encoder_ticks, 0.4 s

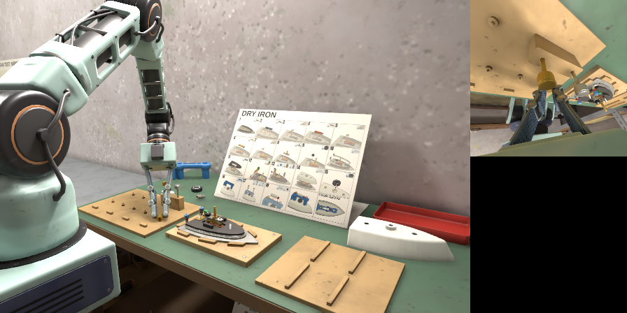R joints -20 53 19 86 -22 79 0, 393 188 873, -39 -42 -82, 74 -68 0, 15. Torso joints 368. Base. Camera -108 -480 1204, 75 62 -23, 63 -78 -2
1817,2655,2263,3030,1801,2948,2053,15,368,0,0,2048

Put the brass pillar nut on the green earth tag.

1815,2632,2262,3046,1803,2947,2065,0,368,0,0,2048
